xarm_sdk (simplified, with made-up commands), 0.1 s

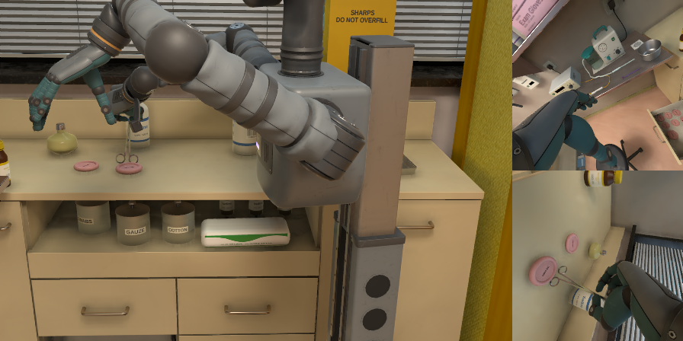R 343 -542 134, -32 -73 -61, 93 -36 -7, 0, tips 18 35 107, 19 55 106, 6 45 63, -10 43 56, -22 42 51. L 439 -45 277, 0 0 -100, -100 0 0, 96, tips 15 12 123, 21 -106 124, 4 -106 125, -13 -107 122, -28 -104 102. Camera 359 1012 569, -21 -91 -35, -98 21 2
right.set_servo_cartesian([343.3, -542.0, 134.3, -173.4, 52.5, 74.3])
right.set_gripper_position(0)
right.move_thumb(18.1, 35.1, 107.4)
right.move_index(19.2, 54.7, 106.2)
right.move_middle(6.3, 44.9, 63.0)
right.move_ring(-10.1, 42.9, 55.7)
right.move_little(-21.8, 41.6, 51.0)
left.set_servo_cartesian([438.6, -45.1, 277.0, 179.9, 0.1, -90.0])
left.set_gripper_position(850)
left.move_thumb(15.0, 11.9, 123.1)
left.move_index(21.1, -105.6, 124.2)
left.move_middle(4.0, -106.2, 125.3)
left.move_ring(-12.6, -106.9, 121.5)
left.move_little(-28.2, -104.3, 102.2)

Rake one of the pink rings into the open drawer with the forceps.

right.set_servo_cartesian([350.7, -519.7, 133.3, -173.4, 52.3, 74.3])
right.move_thumb(18.1, 40.1, 104.4)
right.move_index(19.2, 52.7, 106.2)
right.move_middle(6.3, 44.7, 63.4)
right.move_ring(-10.2, 43.2, 55.5)
right.move_little(-21.4, 41.6, 51.2)
left.set_servo_cartesian([439.0, -45.0, 276.9, 180.0, 0.1, -90.0])
